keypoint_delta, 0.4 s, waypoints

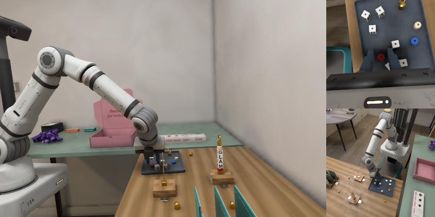R -58 298 757, 4 85 53, 100 1 -9, 31. Camera 329, -1 11 99, 100 6 0

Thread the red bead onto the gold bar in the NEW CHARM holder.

R500509500499500500499500500
